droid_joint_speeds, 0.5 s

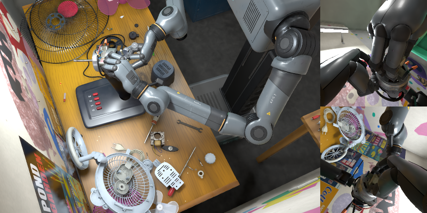R joints 31 35 -56 121 -17 -54 -17, 576 9 408, 94 -21 -28, 21 98 -1, 29, tips 16 24 123, 26 70 125, 6 70 126, -14 43 57. L joints 27 42 -40 99 12 16 26, 642 28 438, 65 -66 -36, -9 41 -91, 2, tips 17 -31 107, 25 -54 109, 6 -44 69, -13 -41 61. Torso joints 771. Base. Camera 676 587 1384, -16 -35 -93, -94 33 4

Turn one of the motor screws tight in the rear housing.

[0.00, 0.00, 0.00, 0.00, 0.00, 0.00, 0.00, 0.85, 0.000, 0.000, 0.000, 0.000, 0.000, 0.000, 0.000, 0.000, 0.000, 0.000, 0.000, 0.000, 0.43, 0.41, -0.41, 0.03, -0.22, -0.06, 0.07, 1.00, 0.000, -0.009, -0.004, -0.002, 0.009, -0.003, 0.000, 0.000, -0.004, 0.000, 0.000, -0.002, 0.000, 0.000, 0.000, 0.000]
